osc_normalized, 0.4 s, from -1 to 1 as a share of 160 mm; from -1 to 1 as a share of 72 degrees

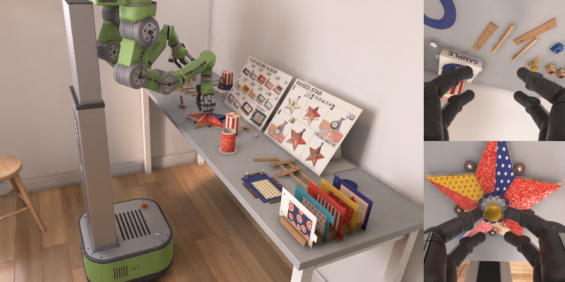R 446 -11 69, 0 0 -100, 7 -100 0, 26, tips 19 -21 147, 18 21 146, -18 21 146, -18 -20 146. L 495 382 184, 52 22 -82, -45 89 -4, 56, tips 18 36 147, 18 -36 147, -18 -35 147, -18 36 147. Base. Camera -268 -1623 763, 38 81 -44, 91 -41 4

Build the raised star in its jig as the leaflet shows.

[-0.001, 0.006, 0.001, 0.000, 0.000, 0.000, 0.76, 0.000, 0.037, -0.006, 0.000, -0.034, 0.000, 0.000, -0.023, 0.001, 0.000, 0.022, 0.001, 0.000, 0.000, 0.000, 0.000, 0.000, 0.000, 0.10, 0.000, 0.000, 0.000, 0.000, 0.000, 0.000, 0.000, 0.000, 0.000, 0.000, 0.000, 0.000, 0.000, 0.000, 0.000]
